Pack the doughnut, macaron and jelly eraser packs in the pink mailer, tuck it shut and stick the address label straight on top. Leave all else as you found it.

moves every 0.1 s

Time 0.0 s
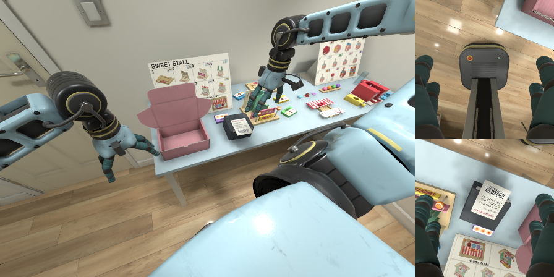C552 R547582355500600500422500437112t519434631i519566631m481566631r481434631e584504291 L440591298500600499577500563112t519566631i519434631m481434631r481566631e395546238 E462551

R500499499 L500499499t500499500i500501500m500501500r500499500
L500492499t500488500i500512500m500512500r500488500
L500480498
L500470498t500489500i500511500m500511500r500489500
R500499498 L500465498t500489500i500511500m500511500r500489500
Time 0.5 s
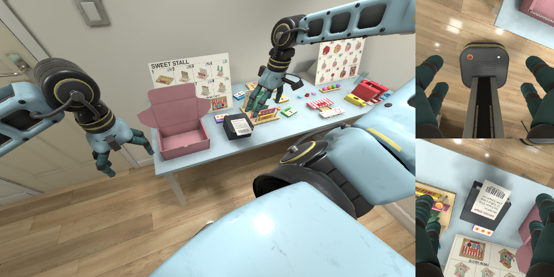C552 R547582355500600500422500437112t519434631i519566631m481566631r481434631e584504292 L440584298500600500577500563091t519553631i519446631m481446631r481554631e395544238 E462551

L500471499t500497501i500504501m500504501r500496501e504480500
L500482498t500488501i500518501m500518501r500482501e503486500
Lt500497499i500503499m500503499r500497499
Lt500499499i500501499m500501499r500499499
Lt500497499i500505499m500505499r500494499
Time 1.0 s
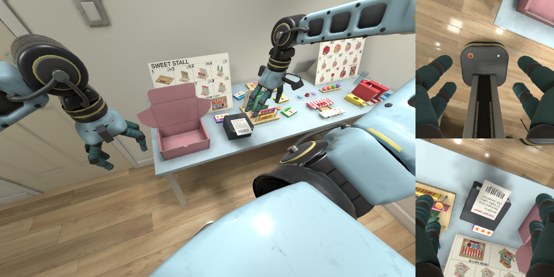C552 R547582355500600500422500437112t519434631i519566631m481566631r481434631e584504291 L440578298500600499577500563074t519545631i519455632m481455632r481545631e396539238 E462551

Lt500501500i500499500m500499500r500501500
L500500499i500499500m500499500r500501500
Lt500502500
B500499500
B501495500
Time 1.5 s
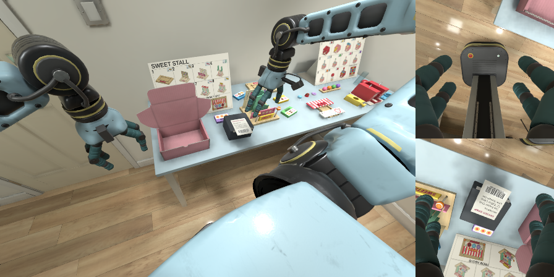C552 R548582355500600500422500437112t519434631i519566631m481566631r481434631e584504291 L440578299500600499577500563074t519545631i519455632m481455632r481545631e396539238 E462551

B501489499
B502484499
B502479499
B503474498
B504469498
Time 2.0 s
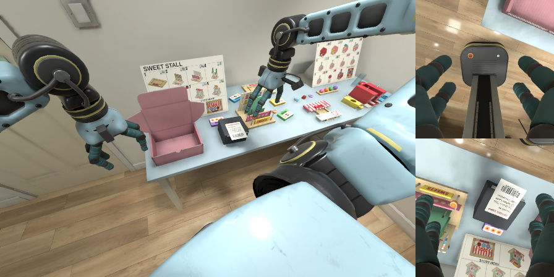C552 R548582355500600500422500437112t519434631i519566631m481566631r481434631e583504291 L440578299500600500577500563074t519545631i519455632m481455631r481545631e395539237 E462551

B504465498
B504460498
B505456497
B505453497
B505450497
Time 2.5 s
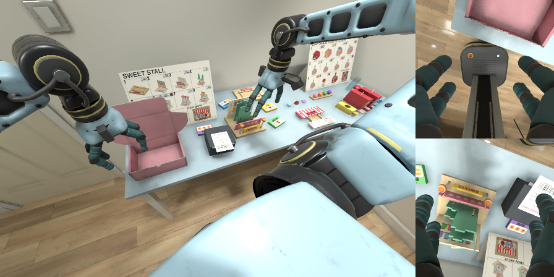C552 R548582355500600500422500437112t519434631i519566631m481566631r481434631e582504290 L440578299500600499577500563074t519545631i519455632m481455631r481545631e394539236 E462551

B506446497
B507443496
B507441496
B506439496
B506438496
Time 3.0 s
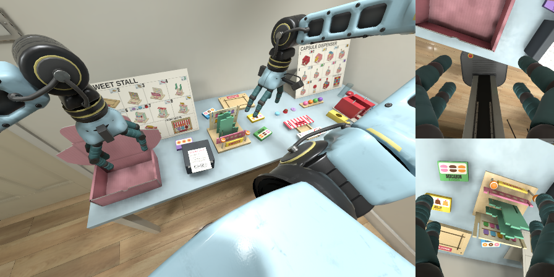C552 R548582355500600500422500437112t519434631i519566631m481566631r481434631e582504289 L440578299500600499577500563074t519545631i519455632m481455631r481545631e394539235 E462551

B507437496
B508436496
B507435496
B507435496
B507436496
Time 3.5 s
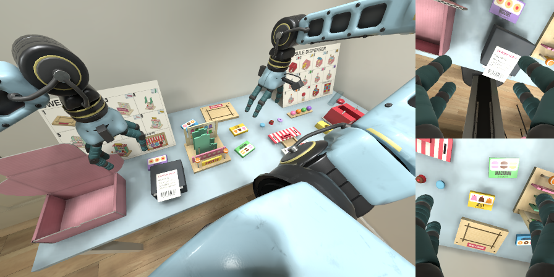C552 R547582355500600500422500437112t519434631i519566631m481566631r481434631e581504289 L440578298500600499577501563074t519545631i519455632m481455631r481545631e394539235 E462551

B507438496
B507439496
B507441497
B506443497
B506446496
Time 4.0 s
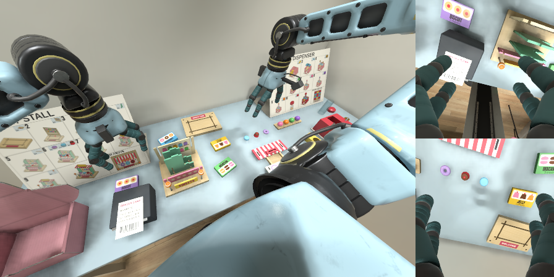C552 R547582355500600500422500437112t519434631i519566631m481566631r481434631e582504289 L440578298500600499577500563074t519545631i519455632m481455631r481545631e394539235 E462551

B506449496
B505452497
B504456498
B504460498
B504464498
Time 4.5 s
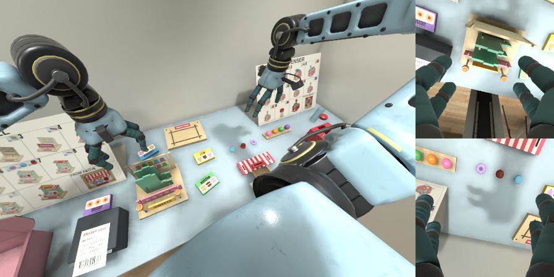C552 R547582355500600500422500437112t519434631i519566631m481566631r481434631e582504290 L440578298500600499577501563074t519545631i519455632m481455631r481545631e394539236 E462551

B504468498
B503473498
B503479498
B502484499
B501488500
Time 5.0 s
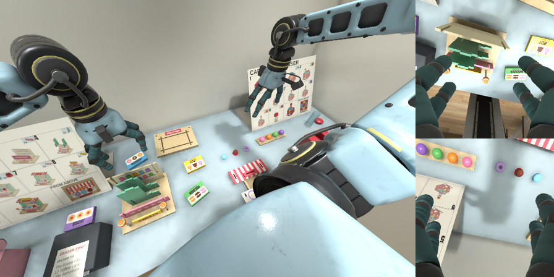C552 R547582355500600500422500437112t519434631i519566631m481566631r481434631e583504290 L440578298500600499577501563074t519545631i519455632m481455631r481545631e395539237 E462551

B501493500
hold
hold
hold
hold
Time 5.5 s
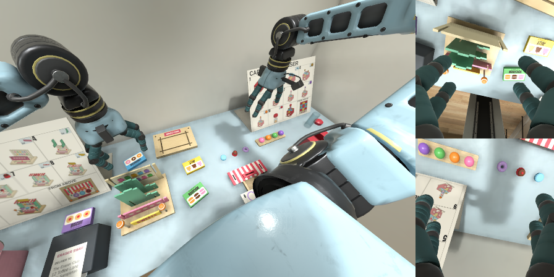C552 R547582355500600500422500437112t519434631i519566631m481566631r481434631e584504292 L440578298500600499577500563074t519545631i519455632m481455631r481545631e396539238 E462551

hold
R490505495500492500500t500504500i500496500m500496500r500504500e507510507 L494501508500492500500
R477510490500482500500t500512500i500488500m500488500r500512500e509515512 L485503516500483500500
R460517483500470500500t500512500e506517519 L476507527500471500500
R449521480500462500500t500511500i500489500m500489500r500511500e500516526 L470512533501463500500
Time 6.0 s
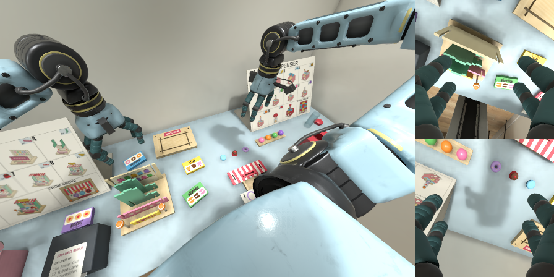C552 R539586352501600500439500421093t519446631i519555632m481555632r481445632e586508295 L435580305500600499562501579074t519545631i519455632m481455631r481545631e397539239 E462551

R443525477500457500500t500510499i500490499m500490499r500510499 L469519534501457500500
R441526475500455501500t500503500i500496500m500496500r500504500 L470526532501455500500
R440526474500454501500t500512500i500481500m500481500r500519500 L474535528501455501500
R440526475500454502500t500504500i500496500m500496500r500504500 L477542523501455501500
R440526475500454502500t500513499i500482499m500482499r500518499 L479548519501455501500
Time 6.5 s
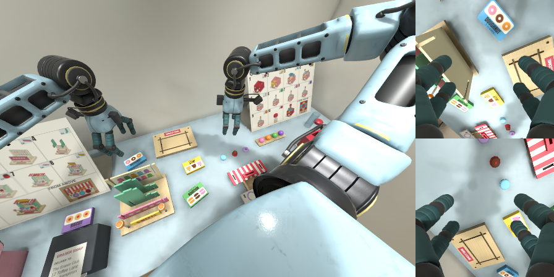C552 R514597342502600500501500400068t519458631i519541632m481541632r481459632e580514310 L424593317501600499501501600074t519545631i519455631m481455631r481545631e401544244 E462551

R441526476500455502500t500497499i500505499m500505499r500495499 L481552516501454501500
R448523478500461502500t500496500 L482555515501454501500
R458519481499469502500i500509500m500509500r500491500 L483554515501455500500
R473512487499480502500 L485547512501461500500
Rt500499500 L489537510501469501500
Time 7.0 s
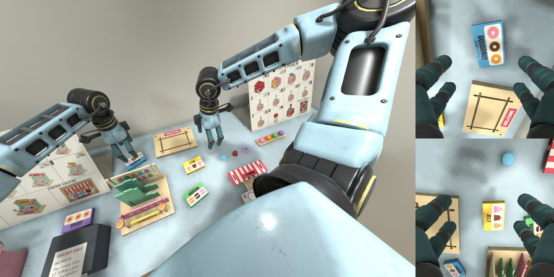C552 R497605335501600500545500411074t519455631i519545631m481545631r481455631e564514322 L417613324501600499446501584074t519545631i519455631m481455631r481545631e405554248 E462551

L494523505501481501500
L497511502
hold
hold
hold
hold
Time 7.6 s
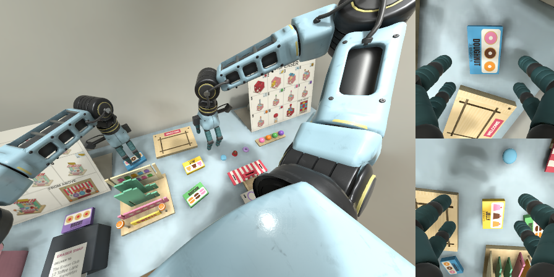C552 R496606334500600500548500412075t519455631i519546631m481546631r481454631e563515322 L415619325500600500433500574074t519545631i519455631m481455631r481545631e407557249 E462551

hold
L500499498
R500498498 L500498497
hold
hold
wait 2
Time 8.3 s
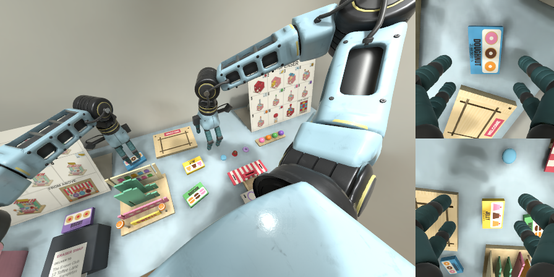C552 R496605334500600500548500412075t519455631i519546631m481546631r481454631e563515322 L415619325500600500433500574074t519545631i519455631m481455631r481545631e406557249 E462551

L501508499
L501516499
L501526500
L501531501
L502530500
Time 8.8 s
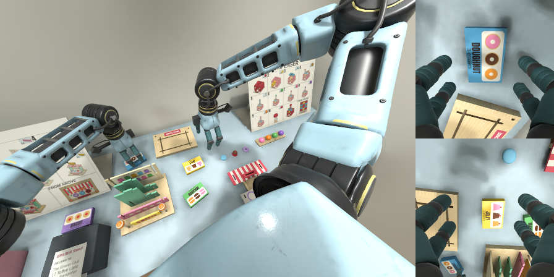C552 R496605334500600500548500412075t519455631i519546631m481546631r481454631e563515322 L415628326500600500433500574074t519545631i519455631m481455631r481545631e408560250 E462551

L501525500
L500521499
L500518499
L500512498
hold
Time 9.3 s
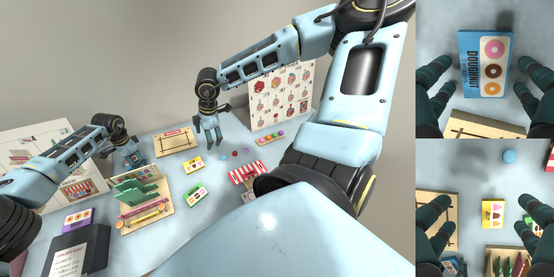C552 R496605334500600500548500412075t519455631i519546631m481546631r481454631e563515322 L416636326500600500433500574074t519545631i519455631m481455631r481545631e411565251 E462551

hold
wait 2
Lt500495500i500504500m500504500r500496500
hold
hold
Lt500495500i500504500m500504500r500496500
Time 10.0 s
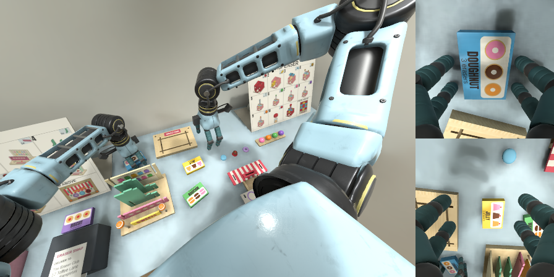C552 R496605334500600500548500412075t519455631i519546631m481546631r481454631e563515322 L416636326500600500433500574067t519541631i519458631m481458631r481542631e411565251 E462551

Lt500495500i500504500m500504500r500496500
Lt500495500i500504500m500504500r500496500
Lt500495500i500504500m500504500r500496500
Lt500495500i500505500m500505500r500495500
Lt500495500
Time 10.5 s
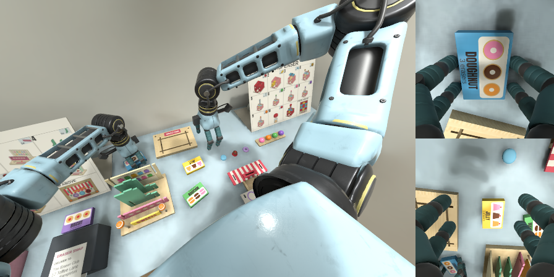C552 R496605334500600500548500412075t519455631i519546631m481546631r481454631e563515322 L416636326500600500433500574054t519534631i519463632m481463632r481537631e411565251 E462551

Lt500495500i500505500m500505500r500495500
Lt500500499i500500499m500501500r500495500
Lt500501500r500495500
Lt500497499i500504499m500504499r500497499
Lt500493499i500510499m500510498r500491498
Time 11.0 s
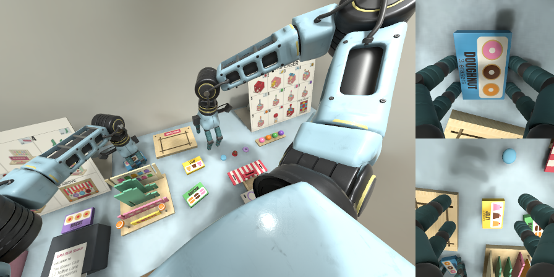C552 R496605334500600500548500412075t519455631i519546631m481546631r481454631e563515322 L416636326500600500433500574053t519533631i519464631m481464632r481533632e411565251 E462551

Lt500489498i500515498m500515497r500486497
Li500515498m500515497
Lm500514498
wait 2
E508500
E530500
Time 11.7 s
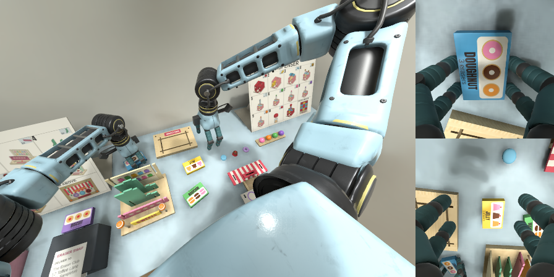C552 R496605334500600500547500412075t519455631i519546631m481546631r481454631e563515322 L416636326500600500433500574050t519531631i519465631m481466631r481532631e411565251 E462551

E562500
E595500
E619499
E629499
E624499
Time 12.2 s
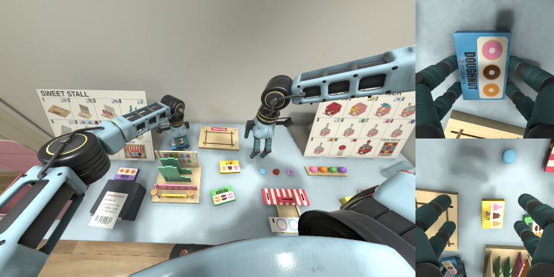C552 R546605322500600500500500400075t519455631i519546631m481546631r481454631e599515279 L472636353500600500476500597050t519531631i519465631m481466631r481532631e431565289 E490551

E603500
E569500
hold
hold
hold
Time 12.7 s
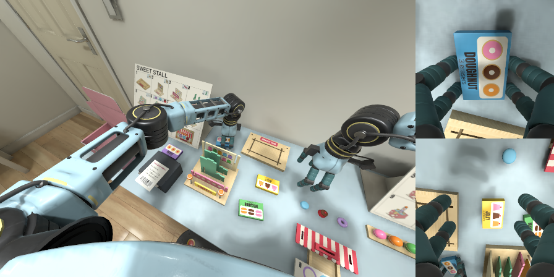C551 R577605297500600500463500407075t519455631i519546631m481546631r481454631e611515238 L519636353500600500514500599050t519531631i519465631m481466631r481532631e458565309 E512551

hold
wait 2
L499498499
L499489499
L498477499
L495461497500498500500
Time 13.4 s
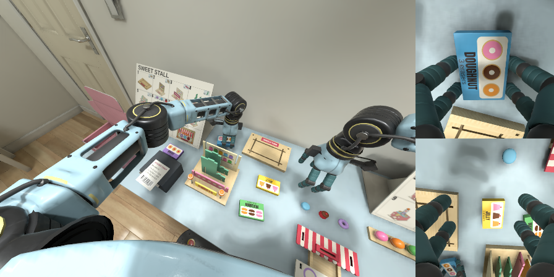C551 R577606297500600500463500407075t519455631i519546631m481546631r481454631e611515237 L520633353500600500514500599050t519531631i519465631m481466631r481532631e458563310 E512551

L491448494500495500500
L485439490500492500500
L481435487500489500500
L477434486499487500500
L474435484499487500500
